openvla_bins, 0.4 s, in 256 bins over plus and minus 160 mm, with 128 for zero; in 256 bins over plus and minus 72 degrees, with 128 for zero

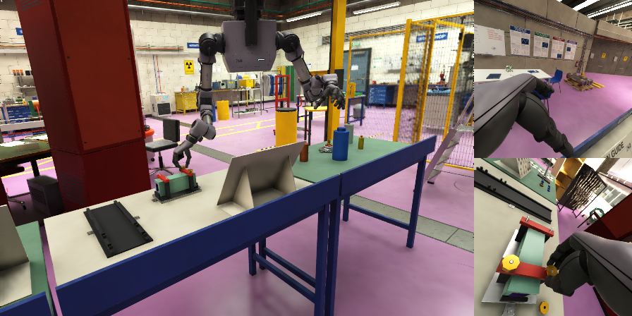R -283 44 1473, 5 96 27, -95 13 -27, 17, tips 13 30 123, 22 61 125, 5 63 125, -12 43 56, -28 40 51. L 392 -237 1252, -55 79 -26, -42 1 91, 96, tips 15 12 123, 26 -105 124, 5 -106 125, -16 -106 122, -40 -102 103. Base. Camera 569, -4 -96 -28

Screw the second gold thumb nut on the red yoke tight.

128 128 128 129 144 133 5 129 128 128 128 128 128 128 128 128 128 128 128 128 128 128 128 128 128 128 128 128 255 128 128 128 128 128 128 128 128 128 128 128 128 128 128 128 128 128 128
